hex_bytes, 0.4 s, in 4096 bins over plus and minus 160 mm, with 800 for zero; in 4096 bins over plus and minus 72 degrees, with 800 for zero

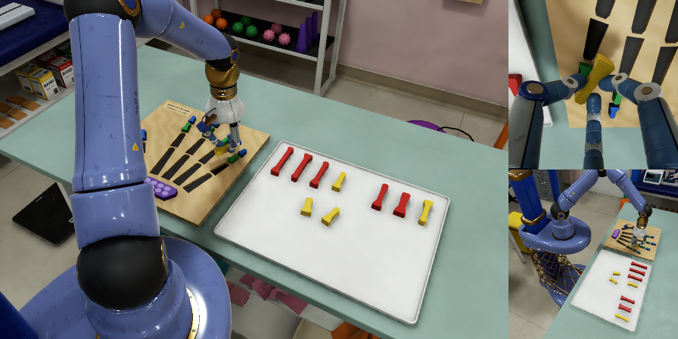R -70 675 767, 0 100 0, -51 0 86, 16, tips 0 -18 146, 12 8 146, -13 8 146. Base. Camera 741, 0 71 71, 100 1 0

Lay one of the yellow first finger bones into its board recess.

9639C38B88038005C6FE5800800800800800800800800800800800800
